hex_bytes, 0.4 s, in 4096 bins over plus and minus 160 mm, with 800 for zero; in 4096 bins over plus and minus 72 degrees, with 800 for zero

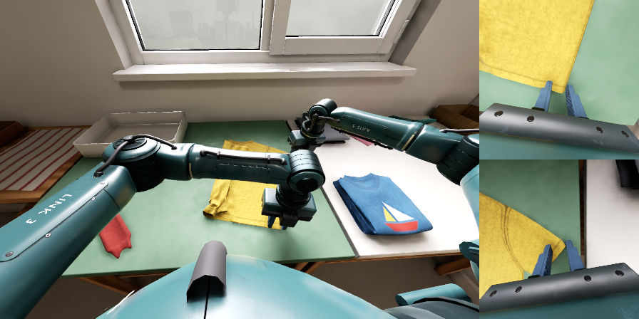R 222 420 471, -9 98 17, 98 6 20, 27. L 102 421 199, -6 100 0, 99 6 -12, 27. Base. Head -8 43. Camera 434, 0 68 73, 100 0 0

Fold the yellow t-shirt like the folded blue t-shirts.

8047CA808801808800D9A7F47D87F7803803803DD5800800800800800
